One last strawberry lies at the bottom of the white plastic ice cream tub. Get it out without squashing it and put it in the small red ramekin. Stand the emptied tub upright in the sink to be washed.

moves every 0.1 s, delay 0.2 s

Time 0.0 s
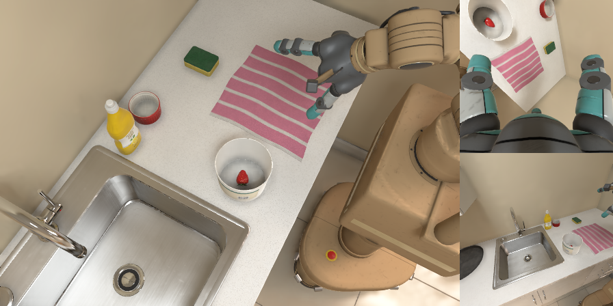C566 R541658362451580535496458591133t500420620i570540620m430540620e674595348

hold
R496503502t500504500i497498500m503498500
R489508506499501500500t500507500i494496500m506496500
R478515511497502501500t500510500i491495500m509495500
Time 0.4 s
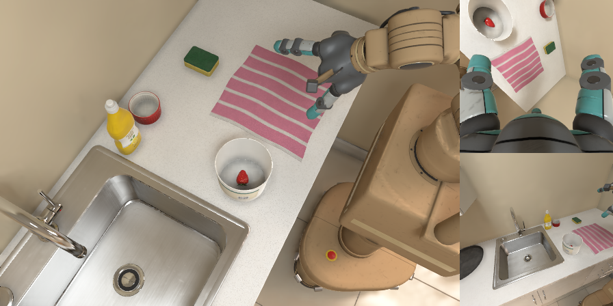C566 R540658362451580535496458591133t500420620i569540620m431540620e673594347

R469521515496502501500t500511499i491495499m509495499
R463526519496503501500t500511499i491495499m509495499
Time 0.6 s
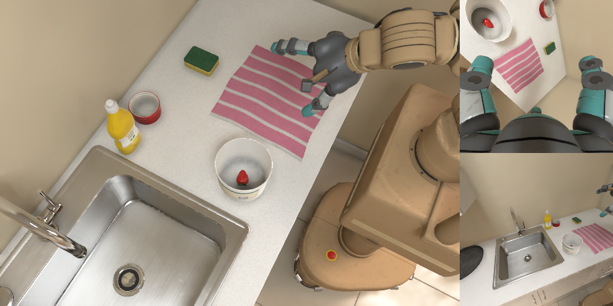C566 R537661364451580534497460591126t500426620i563537620m437537620e668592346

R461528520495504502500t500511499i491495499m509495499
R460528521494504502500t500511500i491495500m509495500
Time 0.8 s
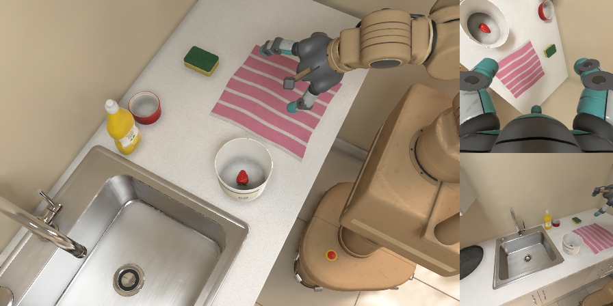C566 R529666368451581533499462593113t500433620i558533620m442533620e657588344

R460528521493504502500t500511500i490494500m510494500
R459529521493505502500t500512500i489494500m511494500
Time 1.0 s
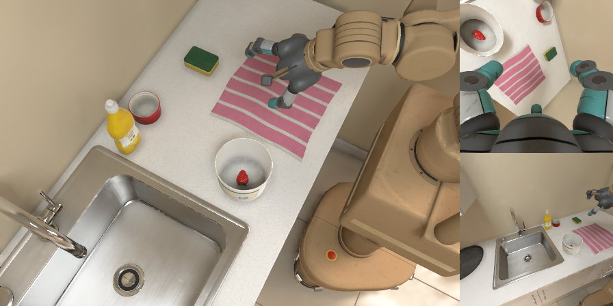C566 R521672372451582531503466594102t500440619i553531619m447531619e644585344

R459529521493505502500t500512500i490494500m510494500
R459529521493505502500t500512500i490494500m510494500
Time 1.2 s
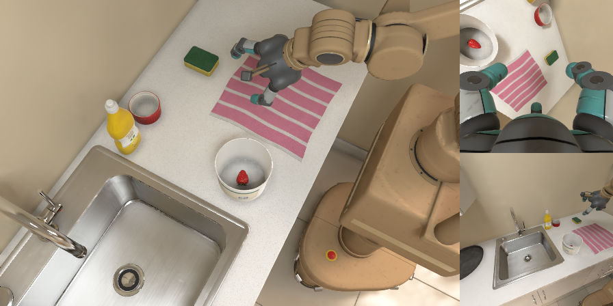C566 R512678376451582528506471595089t500446619i548527620m452527620e631584346

R460528521493505502500t500512500i490494500m510494500
R460529521492505502500t500512500i490494500m510494500
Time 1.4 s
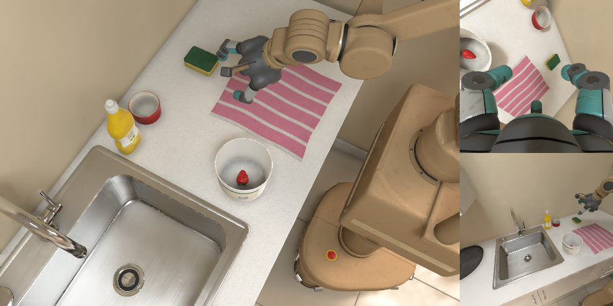C566 R506683380451583527509474596079t500451619i544525620m456525620e624584347

R460529521492505502500t500512500i489494500m511494500
R460529521493505502500t500512500i489494500m511494500
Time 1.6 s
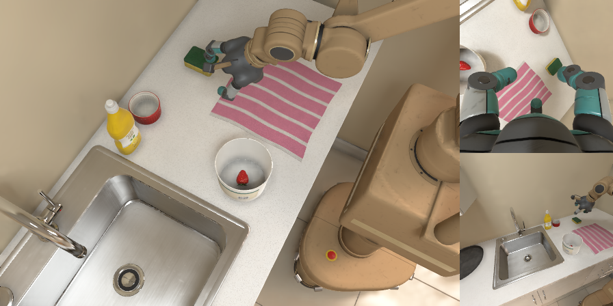C566 R495690385451584523514481597063t500460619i537521620m463521620e606588352

R460528521493505502500t500508500i489494500m511494500
R459528521493505502500t500505500i495497500m505497500
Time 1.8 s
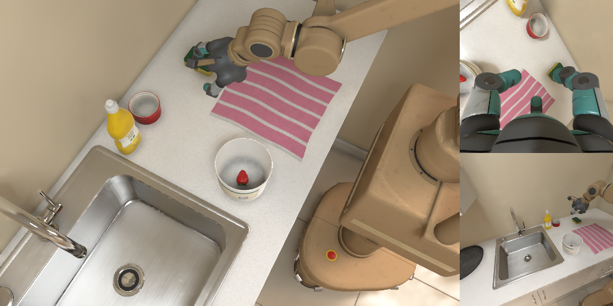C566 R489695388450584521517485597053t500465620i533519620m467519620e601590354

R460529521493505502500t500503500i495497500m505497500
R460529520494505503500t500503499i496497498m504498498
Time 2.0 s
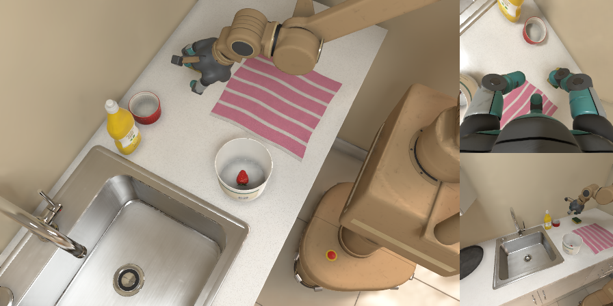C566 R478703394450585518522492597039t500471620i526515620m474515620e586597359

R460528521494504503500t500508496i489494494m511494494
R461527520494503502500t500501500i497498499m503498499
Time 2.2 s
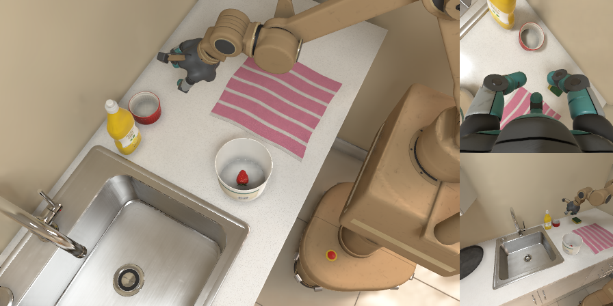C566 R470709398449585516525496597036t500473619i525514620m475514620e578603363

R463526519495503501500t500504498i494496497m506496497
R470522516497503501500t500497502i503502503m497502503
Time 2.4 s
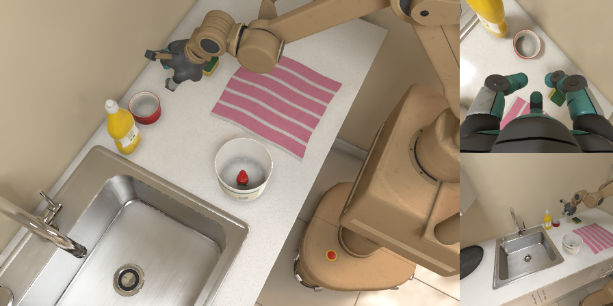C566 R462715402448585514528501596025t500477618i520511617m480511617e571611367

R478515511498502501500m497502502
R487508506
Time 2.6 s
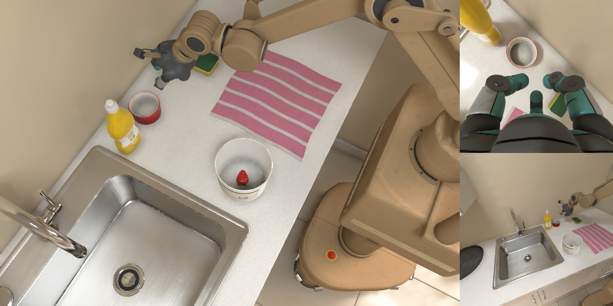C566 R455720406448585513530504595025t500476618i519511617m481511617e565617369

hold
R499500500500500501500
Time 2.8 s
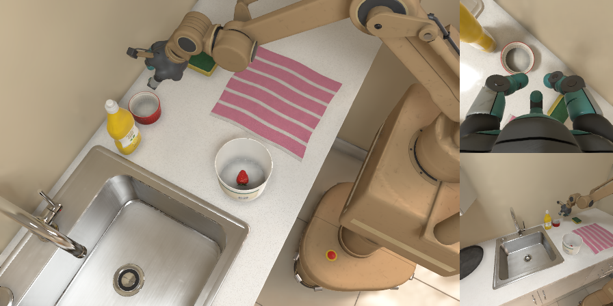C566 R452722407448585512530505595030t500474619i522513619m478513619e563621371

hold
hold
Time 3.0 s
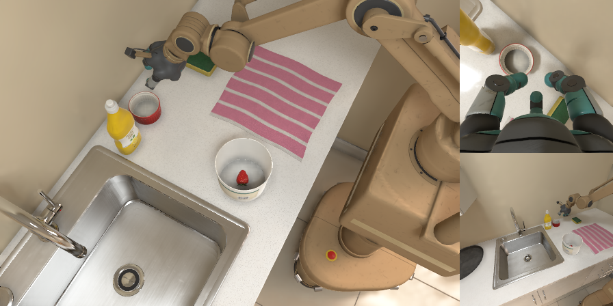C566 R451722407448584512530505595031t500474619i522513620m478513619e563621371

R501502500
R501509500e500509500
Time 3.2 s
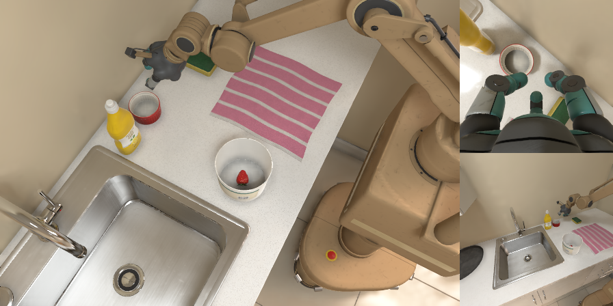C566 R451722407448584512530505595032t500474619i522513620m477513619e563621371

R500518500e500518500
R500524500e499524500
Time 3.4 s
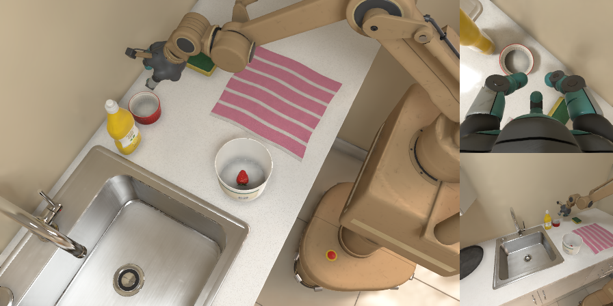C566 R452724407448584512530505595032t500474619i522513620m477513619e563622371

R500526500e499525501
R501525500e499524500
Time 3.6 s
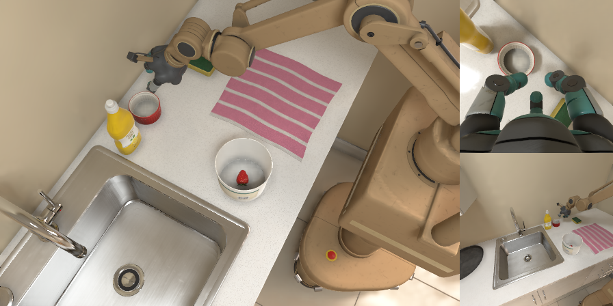C566 R451729407448584512530505595032t500474619i522513620m477513619e562627371

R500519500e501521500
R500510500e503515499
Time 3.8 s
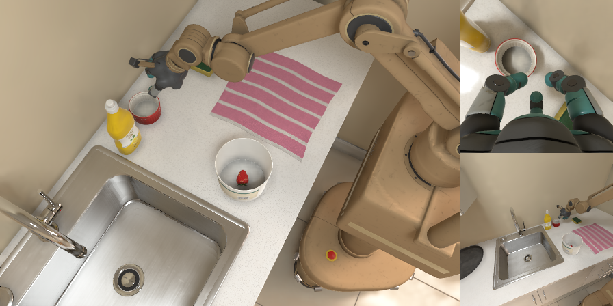C566 R452734407448584512530505595032t500474619i522513620m477513619e562632371

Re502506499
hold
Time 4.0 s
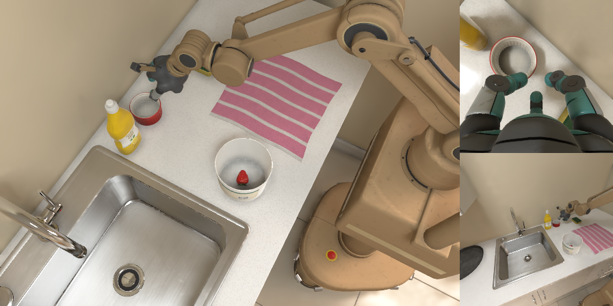C566 R451737407448584512530505595032t500474619i522513620m477513619e563636371

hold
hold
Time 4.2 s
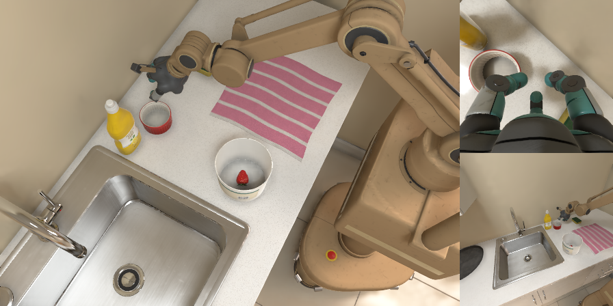C566 R452737407448584512530505595032t500474619i522513620m477513619e563635371

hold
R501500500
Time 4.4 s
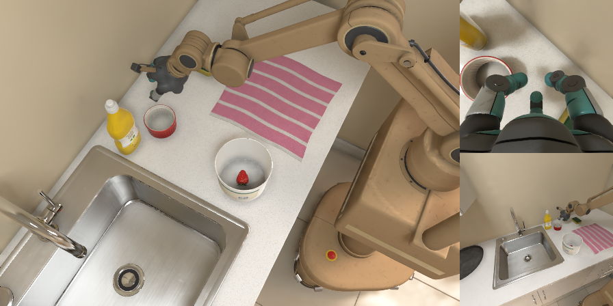C566 R451737407448584512530505595032t500474619i522513620m477513619e563636371

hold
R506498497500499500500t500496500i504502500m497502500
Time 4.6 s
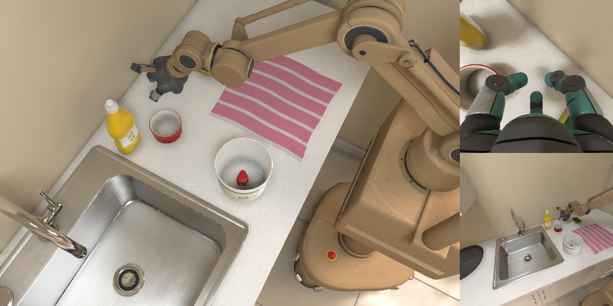C566 R451737407448584512530505595032t500474619i522513620m477513619e563636371

R514495492500498500500m496502500
R526491485500495500500
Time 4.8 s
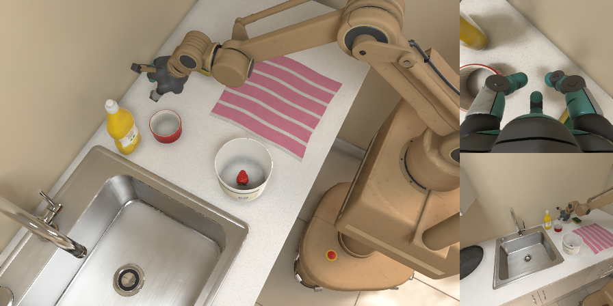C566 R452737407448584512530505595033t500473619i523513620m477513619e563635371

R537487479499493500500
R544486475499490500500
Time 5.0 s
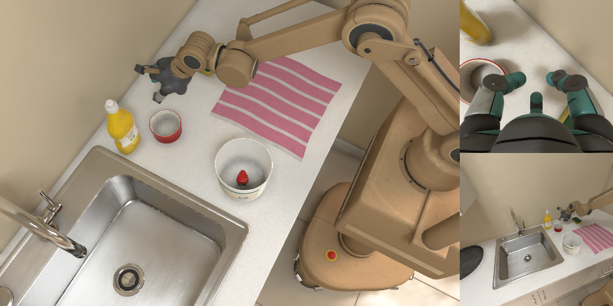C566 R457735404447584511527505596038t500470619i525515620m475515619e566631369

R547485473499489501500
R548485472499487501500
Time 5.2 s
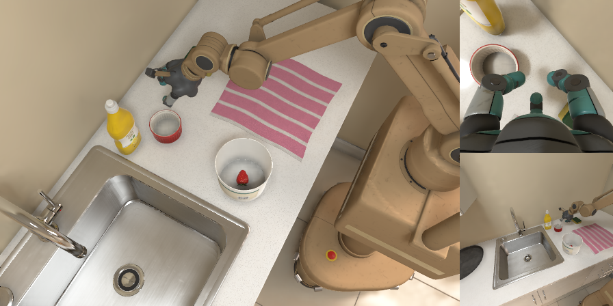C566 R466732399446584507521506598040t500470619i526515620m474515619e572625368

R549485471499487500500
R549485471499486500500
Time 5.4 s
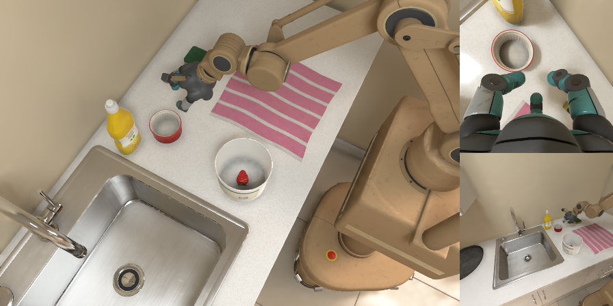C566 R475729393445584502512506599040t500470619i526515620m474515619e578619365

R549486471499486500500
R548487470499486500500
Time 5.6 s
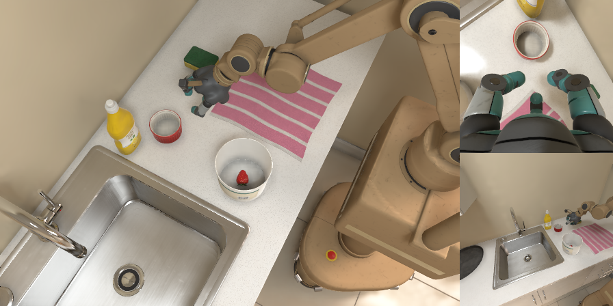C566 R485726387445583496503507600040t500470619i526515620m474515619e585613363

R548488470499487500500
R547489469499488500500
